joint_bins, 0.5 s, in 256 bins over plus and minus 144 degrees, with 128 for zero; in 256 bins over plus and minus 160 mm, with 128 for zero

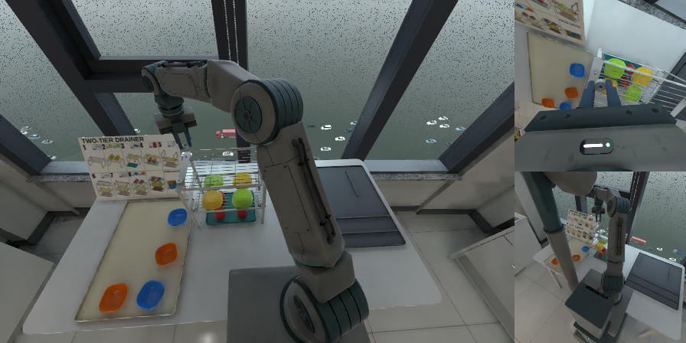R joints -22 37 27 69 -17 77 -154, 533 367 350, 0 0 -100, 39 -92 0, 20. Torso joints 531. Base. Camera 2 146 790, 66 -4 -75, -6 -100 0

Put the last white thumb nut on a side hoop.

128 129 128 128 127 127 126 0 128 128 128 128
